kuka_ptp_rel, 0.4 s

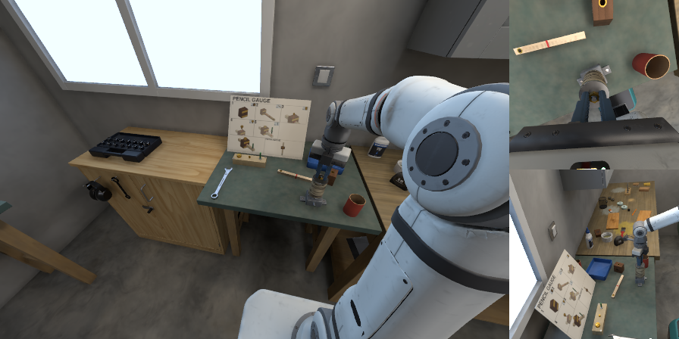R joints -3 6 108 0 67 -157, 493 18 145, 0 0 -100, -34 -94 0, 16. Torso joints 398. Camera 7 166 559, 74 15 -65, 20 -98 0

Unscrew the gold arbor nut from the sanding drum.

PTP_REL {A1 -0.04, A2 0.01, A3 -0.01, A4 -0.11, A5 -0.03, A6 -7.03}
GRIP(26.0)
